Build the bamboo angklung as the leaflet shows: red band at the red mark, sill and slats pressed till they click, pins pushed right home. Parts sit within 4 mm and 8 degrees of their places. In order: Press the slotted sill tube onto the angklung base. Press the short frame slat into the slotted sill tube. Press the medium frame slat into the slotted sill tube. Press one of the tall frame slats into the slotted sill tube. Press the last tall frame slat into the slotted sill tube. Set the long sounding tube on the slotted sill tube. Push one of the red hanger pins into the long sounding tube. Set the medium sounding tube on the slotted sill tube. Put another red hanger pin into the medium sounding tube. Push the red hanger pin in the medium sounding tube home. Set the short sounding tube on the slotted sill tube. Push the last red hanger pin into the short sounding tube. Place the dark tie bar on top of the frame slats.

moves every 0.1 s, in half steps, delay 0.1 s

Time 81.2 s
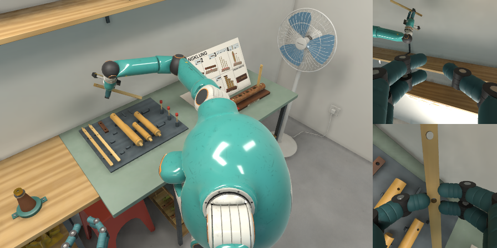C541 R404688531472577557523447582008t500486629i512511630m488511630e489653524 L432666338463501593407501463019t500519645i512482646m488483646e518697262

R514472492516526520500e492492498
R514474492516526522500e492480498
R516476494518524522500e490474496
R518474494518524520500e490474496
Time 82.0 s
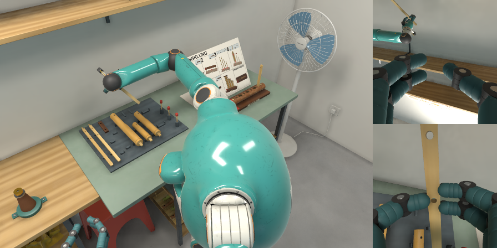C541 R411676528477547585569446549008t500486629i512511630m488511630e485645522 L432666338463501593407501463019t500519645i512482646m488483646e518697262

R514492498516516518500e486470490
R512496500514514514500e486456488
R510500502510510512500e488462490
R508498504506506510500e492472492
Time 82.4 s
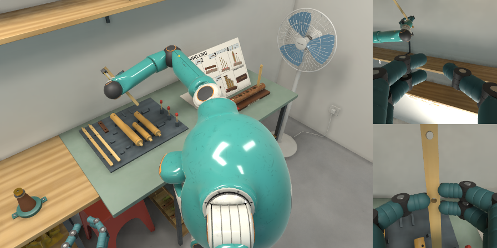C541 R415675529482534592580451534008t500486629i512511630m488511630e482637520 L432666338463501593407500463019t500519645i512482646m488483646e518697262

R504502502504504504500e496486496
hold
R500500500
hold
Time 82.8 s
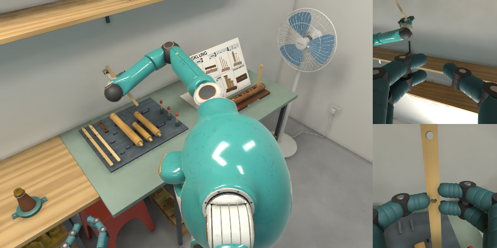C541 R416674529483531594583453531008t500486629i512511630m488511630e481635519 L432666338463501593407500463019t500519645i512482646m488483646e518697262

hold
hold
B500500498
B499501490
B497501479
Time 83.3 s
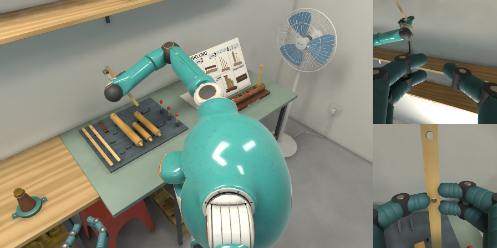C541 R416674529483531594583453531008t500486629i512511630m488511630e481636519 L432666339463501593407501463019t500519645i512482646m488483646e518697262

B496502468
B495503458
B493503449
B492503442
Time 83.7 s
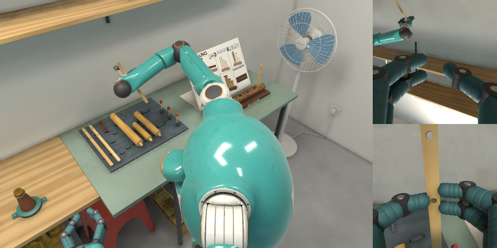C541 R431674538492531595585453523008t500486629i512511630m488511630e495636522 L429666347471501596404500471019t500519645i512482646m488483646e508697263

B492504435
B491505429
B491505425
B491505423
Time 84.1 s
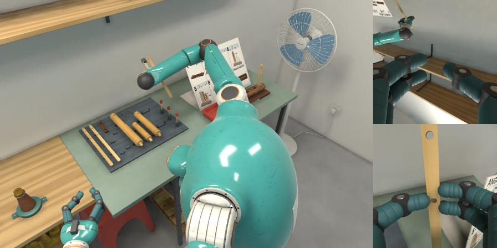C541 R470675553513531594588453503008t500486629i512511630m488511630e534636523 L426666367494501600400501494019t500519645i512482646m488483646e481697269

B490505422
B490505423
B491505425
B491505428
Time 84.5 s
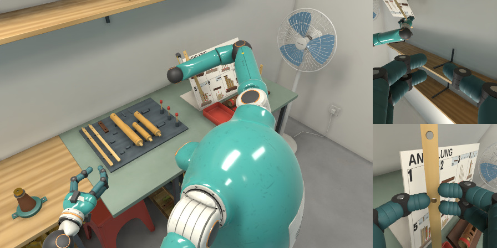C541 R515675560535531588586453483008t500486629i512511630m488511630e569636515 L428666389517501598402500517019t500519645i512482646m488483646e458697281

B492504434
B493504441
B494503449
B494502458
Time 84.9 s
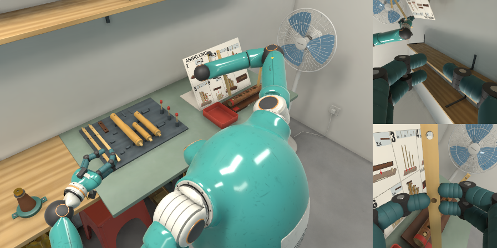C541 R548674557550531581582453468008t500486629i512511630m488511630e590636506 L432666405534501594406500534019t500519645i512482646m488483646e445697291

B496502468
B497502478
B499501489
hold
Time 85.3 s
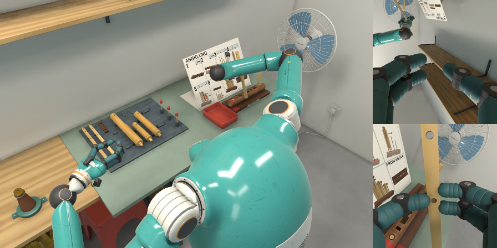C541 R567674553558531575578453459008t500486629i512511630m488511630e603636498 L436666414544501590410500544019t500519645i512482646m488483646e437697299

hold
hold
hold
hold
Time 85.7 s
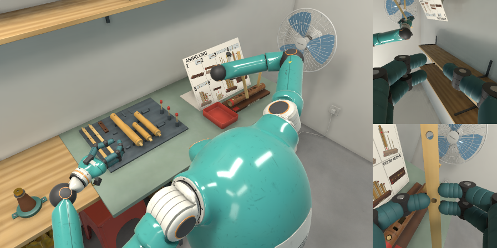C541 R568674553559531575578453459008t500486629i512511630m488511630e604636498 L436666414544501590410500544019t500519645i512482646m488483646e437697299

R504500498506504500500e494488500
R510502498512506500500e488476500
R518502498518510502500e484470500
R524504500522512502500e480470500
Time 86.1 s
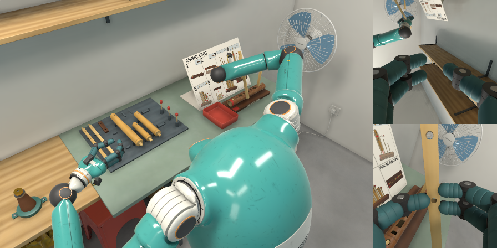C541 R570675553562526574576457452008t500486629i512511630m488511630e602632498 L436666414544501590410501544019t500519645i512482646m488483646e437697299

R532506506528514504500e480476500
R540510514532516506500e480486502
R546518526532516506500e478498506
R550520540532514506500e488508506
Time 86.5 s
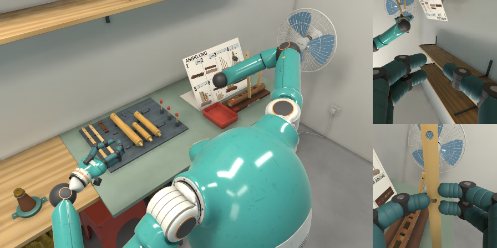C541 R577676555568513572572470437008t500486629i512511630m488511630e599628498 L436666414544501590410501544019t500519645i512482646m488483646e437697299

R556520554532514510500
R558522562530512512500
R550520562524510510500
R542516556518506508500
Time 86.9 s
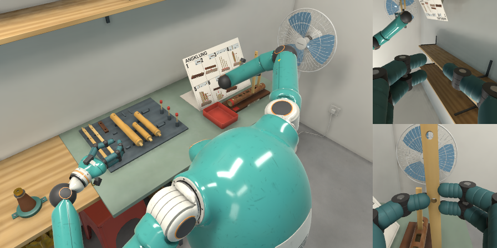C541 R590680567575502566566492425008t500486629i512511630m488511630e597632499 L436666414544501590410500544019t500519645i512482646m488483646e437697299

R530512544512504506500
R520508532508502504500
R510504518
hold
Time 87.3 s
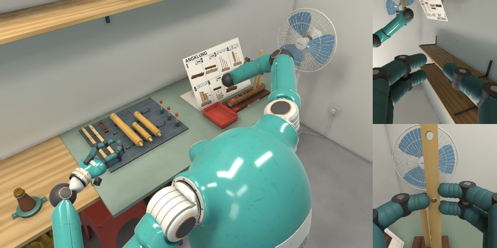C541 R596683576577499564564501423008t500486629i512511630m488511630e595637500 L436666414544501590410501544019t500519645i512482646m488483646e437697299

hold
hold
R494510510
R488520520498498498500
R486522522
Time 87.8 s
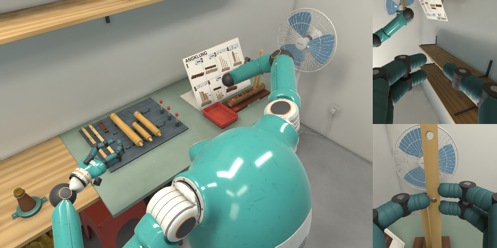C541 R596683577577499564564501423008t500486629i512511630m488511630e594638500 L436666414544501590410500544019t500519645i512482646m488483646e437697299

R488516518498500498500
R492510510
hold
hold
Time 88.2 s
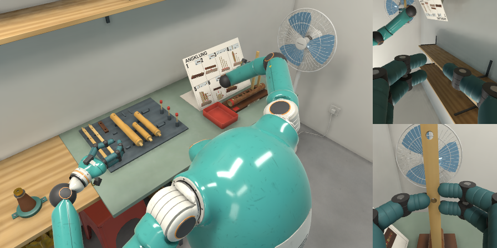C541 R593687581576498564564499424008t500486629i512511630m488511630e590641502 L436666414544501590410501544019t500519645i512482646m488483646e437697299

hold
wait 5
R498500506
R496500510
R496506508
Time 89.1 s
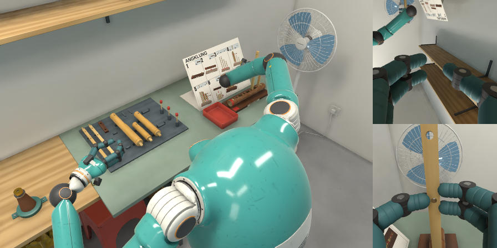C541 R593687581576498565564499424008t500486629i512511630m488511630e589641502 L436666414544501590410500544019t500519645i512482646m488483646e437697299

R498510502
R500512500
R500512500
R500510500
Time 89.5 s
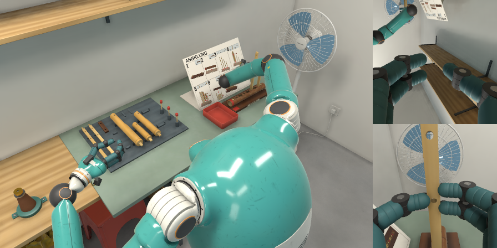C541 R592689582576499565565499424008t500486629i512511630m488511630e588643502 L436666414544501590410500544019t500519645i512482646m488483646e437697299

hold
hold
R502506498
R502514496
R502520496
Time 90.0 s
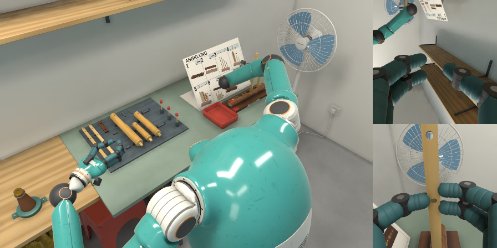C541 R592690582576499565565499424008t500486629i512511630m488511630e588644502 L436666414544501590410500544019t500519645i512482646m488483646e437697299

R502518496
R502518496
R502518496
R502520496
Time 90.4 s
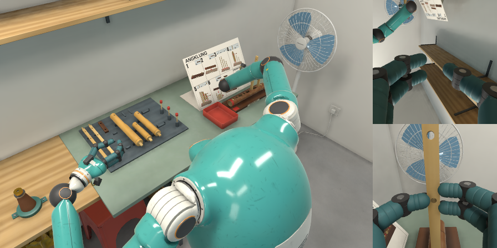C541 R593694581576498565565499424008t500486629i512511630m488511630e587646502 L436666414544501590410501544019t500519645i512482646m488483646e437697299

R502520498
R500520498
R500526498t500517489i500485490
R500526500
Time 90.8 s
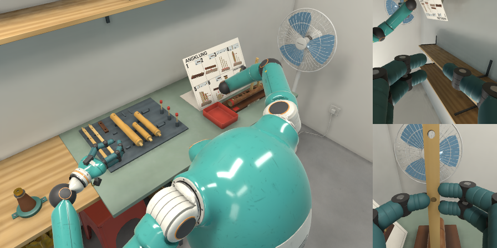C541 R593696581577498564564500423008t500486629i512511631m488511630e586648502 L436666414544501590410500544019t500519645i512482646m488483646e437697299

Rt500518488i500485491
hold
hold
R504508500t500510494i500492496m500492496
R504500500t500500499i500499500m500499500
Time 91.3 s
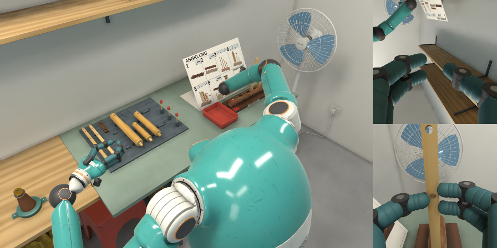C541 R593697581576498564564500424008t500486629i512511630m488511630e586649502 L436667414544501590410501544019t500519645i512482646m488483646e437697299

Rt500498500i500501500m500502500
R504500500t500497500i500503500m500503500
Rt500496500i500505500m500505500
Rt500493501i500508500m500508500
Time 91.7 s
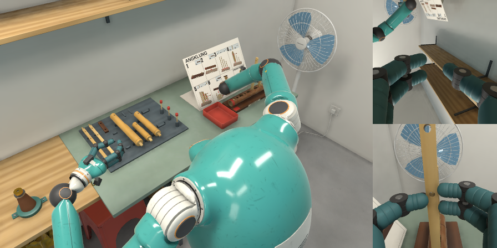C541 R593698581576499565565499424011t500484629i512511630m488512630e586648503 L436666414544501590410501544019t500519645i512482646m488483646e437697299

Rt500493501i500507500
Rt500497500
Rt500501500
hold
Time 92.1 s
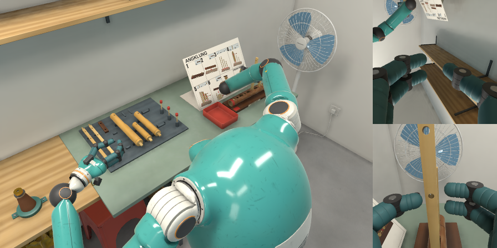C541 R593697581576499565565499424025t500477630i512519630m488519630e586648502 L436666414544501590410500544019t500519645i512482646m488483646e437697299

R498500500
hold
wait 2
R484502488 L494506500494498496500t500499500i500501500m500501500
R470500478 L486510500490494494500t500495498i500504499m500504499
